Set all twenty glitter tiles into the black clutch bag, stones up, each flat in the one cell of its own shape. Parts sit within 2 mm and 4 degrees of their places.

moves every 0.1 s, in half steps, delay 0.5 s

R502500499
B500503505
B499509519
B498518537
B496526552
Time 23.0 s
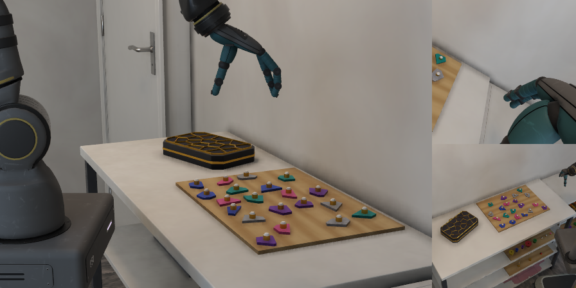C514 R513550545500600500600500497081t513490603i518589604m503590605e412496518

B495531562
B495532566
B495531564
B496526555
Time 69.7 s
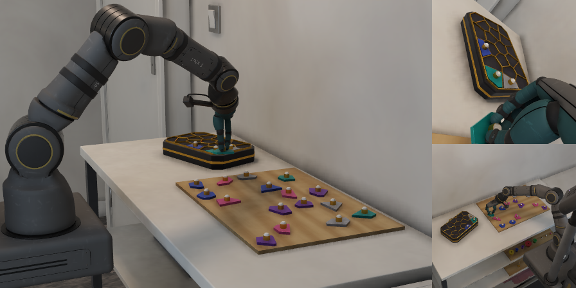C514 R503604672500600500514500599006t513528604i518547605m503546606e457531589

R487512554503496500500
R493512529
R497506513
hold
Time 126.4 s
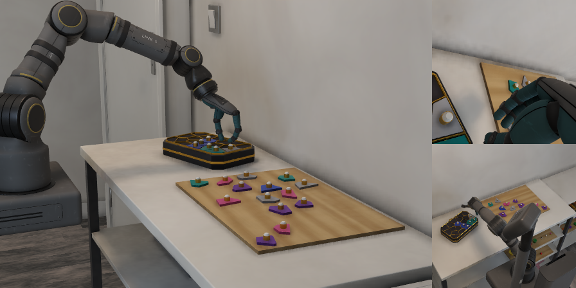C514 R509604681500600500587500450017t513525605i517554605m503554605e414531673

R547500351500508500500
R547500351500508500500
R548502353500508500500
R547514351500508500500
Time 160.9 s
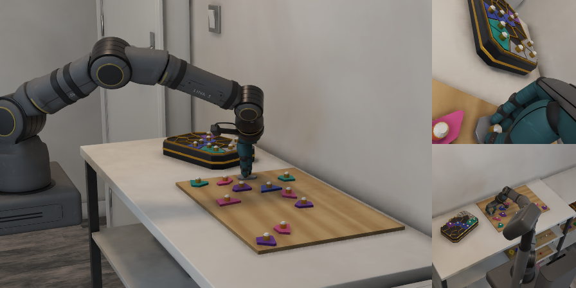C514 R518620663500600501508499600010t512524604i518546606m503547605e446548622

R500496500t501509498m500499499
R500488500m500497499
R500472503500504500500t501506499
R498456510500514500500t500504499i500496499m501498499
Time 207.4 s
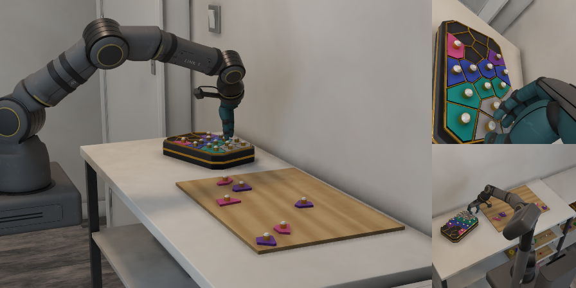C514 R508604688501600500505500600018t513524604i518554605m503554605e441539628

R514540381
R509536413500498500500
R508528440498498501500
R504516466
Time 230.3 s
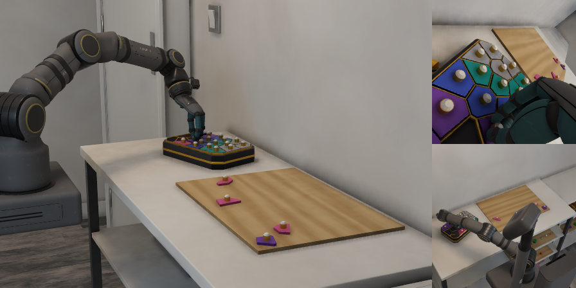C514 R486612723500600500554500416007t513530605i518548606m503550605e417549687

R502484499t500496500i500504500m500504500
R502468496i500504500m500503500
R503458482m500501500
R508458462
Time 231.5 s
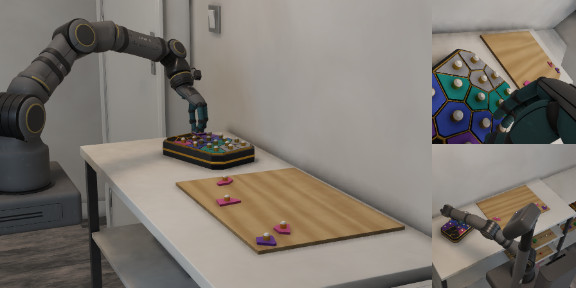C514 R489604712500600500554500416017t513524605i518554606m503554605e415538680

R535498346
R535498346498498501500
R533498347
R535500346
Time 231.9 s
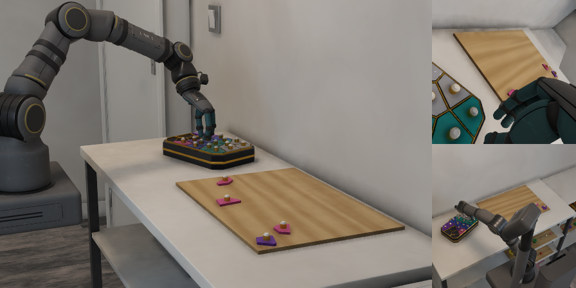C514 R494604688500600501555500417017t513524605i518555606m503554605e414529670

R535500346499498498500
R535500346
R533500347
R533498347
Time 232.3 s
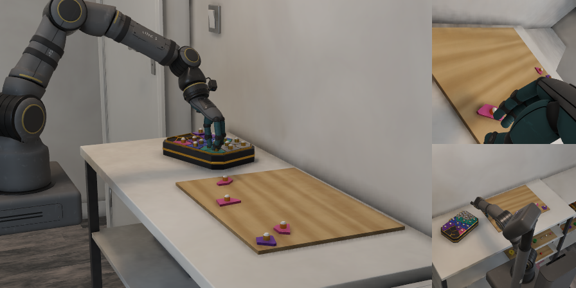C514 R500604663500600500556501417017t513524605i518555606m503554605e415524662

R535498346
R535498346500498500500
R535500346
R535500346
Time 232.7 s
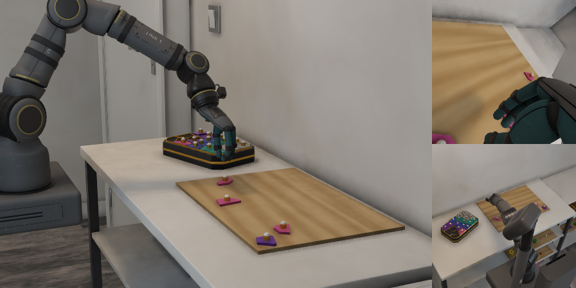C514 R506604638500600500557500418017t513524605i518555606m503554605e419523655

R535500346
R533502347
R533514347499498498500
R533530350
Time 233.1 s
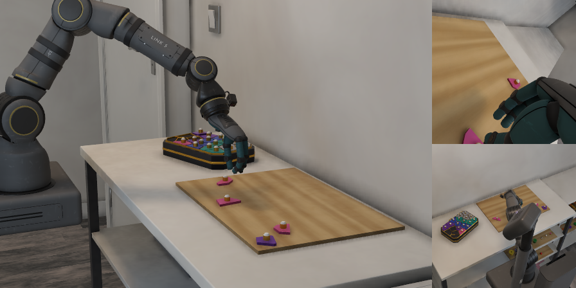C514 R512604613500600500557500418017t513524605i518555606m503554605e426525647

R531540364
R527542383
R520536414
R513528440
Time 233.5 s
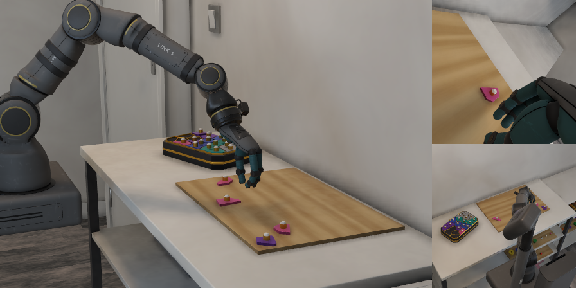C514 R517604587499600500557501418017t513524605i518555606m503554605e434531636

R509516467
hold
hold
R500500500
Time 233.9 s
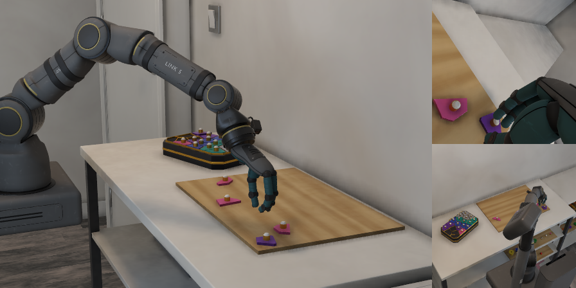C514 R522610565499600500558500419017t513524605i518555606m503554605e442540623

hold
hold
R501512502
R503524503
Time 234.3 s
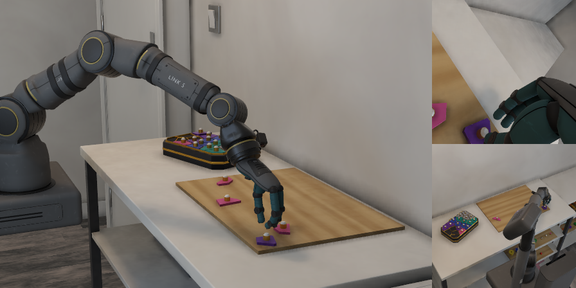C514 R524613559500600500558500419017t513524605i518555606m503554605e443543620

R501532504
R501530504
R500524503
R500518500
hold
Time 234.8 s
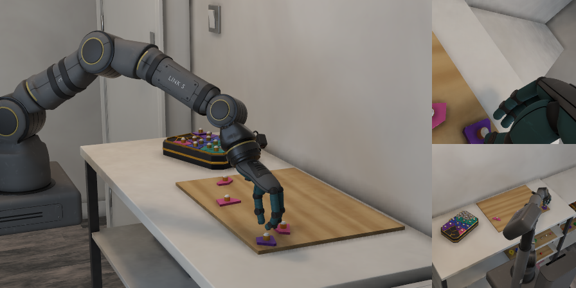C514 R524615559500600500558500419017t513524605i518555606m503554605e443544620

R500504500
hold
hold
hold
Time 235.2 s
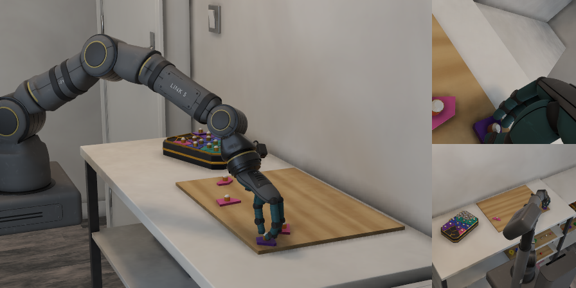C514 R524619560500600500558500419017t513524605i518555606m503554605e444546620

hold
R500502503i500499499
hold
R500502503
hold
Ri500501501
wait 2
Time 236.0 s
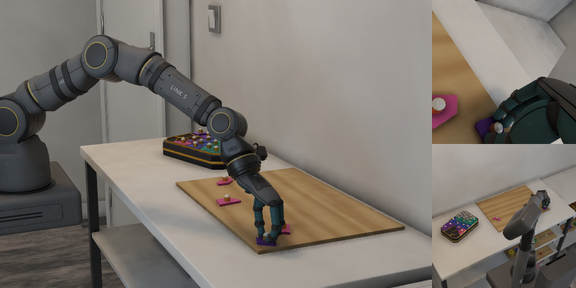C514 R524620560500600500558500419017t512525605i518554605m503554605e445546620

Rt500505500i500496500m500495500
Rt500506500i500495500
Ri500494500m500495500
Rt500506500i500494500
Rt500507500i500499500m500500499
Rt500508499
Rt500504499i500496499m500498500
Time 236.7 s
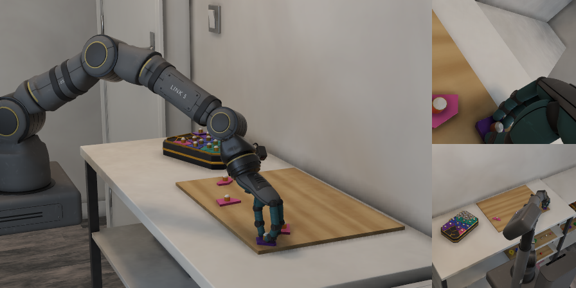C514 R524620560500600500558500419012t513527605i518552606m503551605e444546620

Rt501507497i499492498m500495499
Rt501508497i499490497
Ri499492497
R500498500
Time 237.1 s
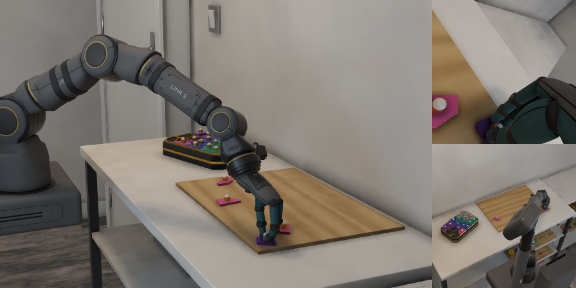C514 R524619560500600500558500419008t512530606i518550606m503551605e444546620

R500488500i500494498
R498474510502498499500
R495456525t501507498i500496499m501498499
R489444550500496500500
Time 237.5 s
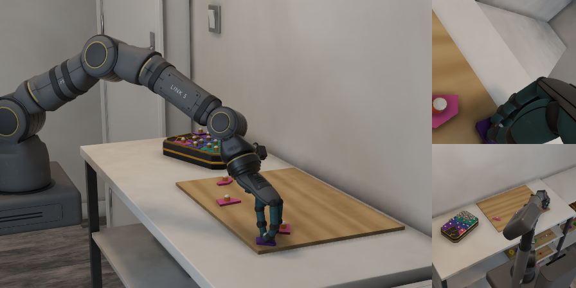C514 R524620560500600500558500419005t512531605i518547606m503550606e444546620

R485434577500496500500
R478436603500494500500m500497499
R473448625500494500500
R469468640501494502500i499495498
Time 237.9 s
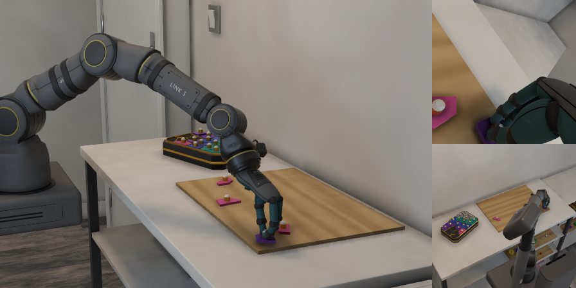C514 R523616562500600500559500419005t513531605i519547606m503549606e443543621

R467484647501494502500t500508497m500496498
R467494650501492502500t501509497
R467498650
R467500650500492503500
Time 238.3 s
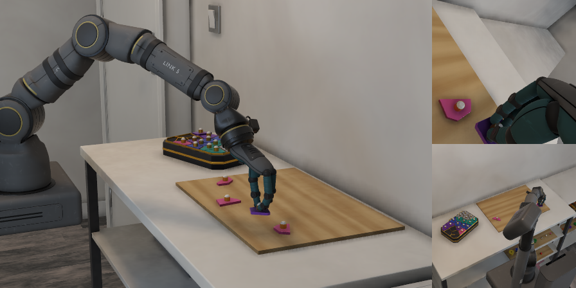C514 R520606576501600500561499421006t513531605i519547606m503550606e437533630

R467500650500492503500
R467500650500492500500
R467500650500492500500e454484535
R467500650500492500500
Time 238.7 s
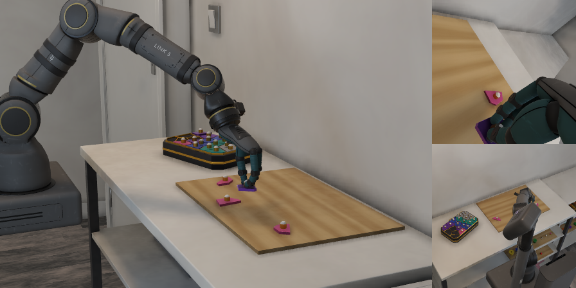C514 R515604601501600500564500423005t513531605i518547606m503549605e428526643

R469500649501492502500t500508498m501497499
R469498649501494502500t500507498i499497499m501498499
R467500647501494502500
R469500649500492500500
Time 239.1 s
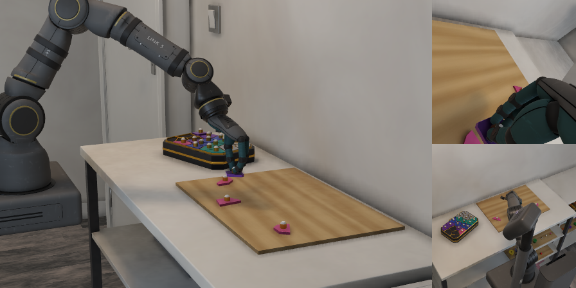C514 R509604625501600500567499426005t513531605i518547606m503549605e419523651

R467500647500492500500m500497499
R467500650500492500500
R467500650501492502500
R469500649501492502500
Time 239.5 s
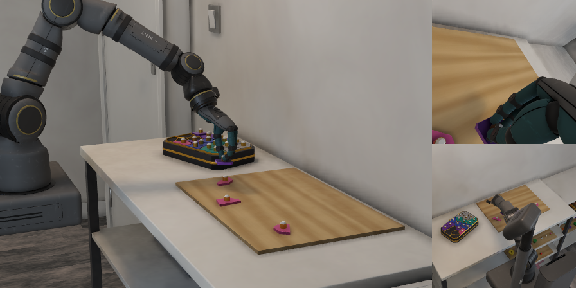C514 R504604650500600500570500429006t512530605i518547606m504550605e414522656

R467500647501492502500
R467500647500492500500
R467500647500492500500t501508498i500495499m500496499
R469500649500492500500t501509497i500495498
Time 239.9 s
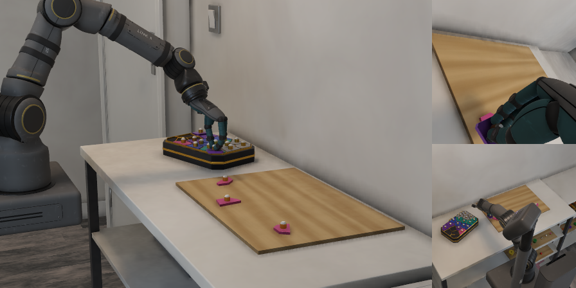C514 R498604675501600500573499432006t512530605i518547606m503550605e412524663

R469500649501492502500m500496498
R468502639501494502500
R471504624503494500500
R477508599502494499500
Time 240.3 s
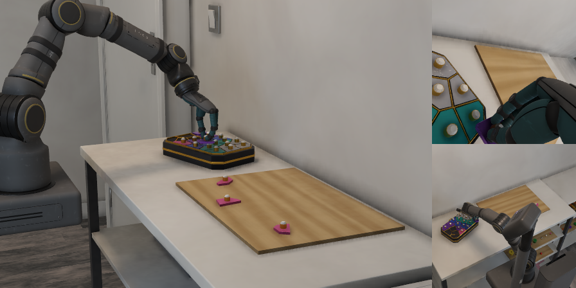C514 R493604699500600500576499435006t512530605i518547606m503550606e411529672

R485512571
R491512543
R496508521
Rt501507498i499496499
